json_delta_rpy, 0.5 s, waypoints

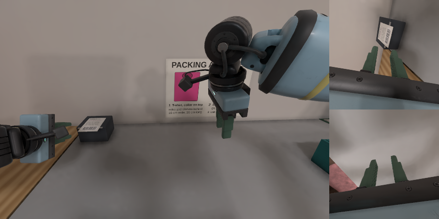R 575 -150 195, 17 -17 -97, 99 2 17, 30. L 639 304 147, 92 -2 -39, -39 1 -92, 27. Base. Head 0 24. Camera 251 0 392, 91 0 -41, 0 -100 0

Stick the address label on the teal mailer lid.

{"right": {"position": {"x": 0.0, "y": -0.1, "z": 0.0}}, "left": {"position": {"x": 37.1, "y": 0.4, "z": -35.7}, "rotation": {"roll": -0.1, "pitch": -8.4, "yaw": 2.0}}, "base": {"forward": -0.2, "left": 0.0, "turn_left": 0.0}}
